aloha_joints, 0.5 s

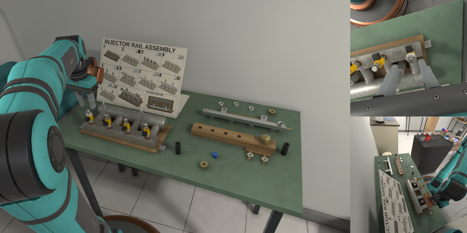R joints -64 -15 117 0 79 35, 254 391 136, 0 -1 -100, -48 87 0, 40. Camera 50 -420 671, 48 62 -62, 78 -63 -3
[-1.112, -0.262, 2.035, -0.001, 1.374, 0.607, 0.37]

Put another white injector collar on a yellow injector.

[-0.853, -0.256, 1.977, 0.001, 1.420, 0.555, 0.37]
